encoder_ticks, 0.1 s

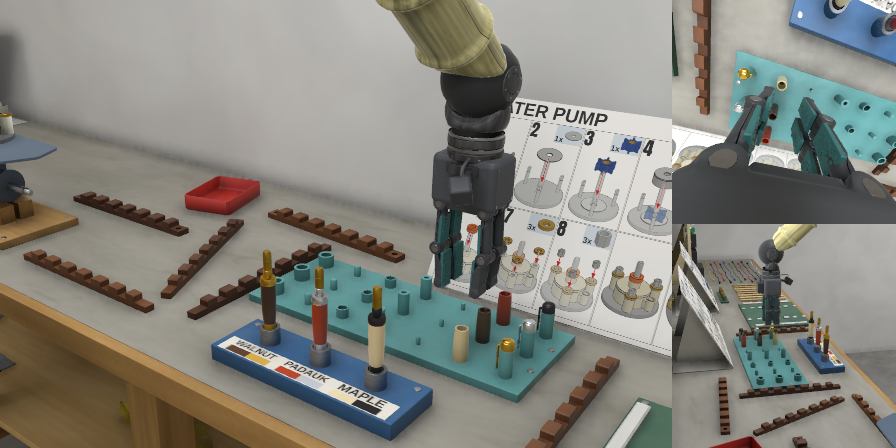R joints 128 15 5 82 -18 -48 -6, 862 -339 119, -1 0 -100, -18 98 0, 34. Torso joints 647. Base. Camera 185 -852 509, 63 69 -37, 74 -67 0
3502,2220,2108,2981,1838,1507,1979,34,647,0,0,2048

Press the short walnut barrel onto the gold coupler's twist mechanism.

3457,2216,2118,2920,1842,1498,1971,34,647,0,0,2048
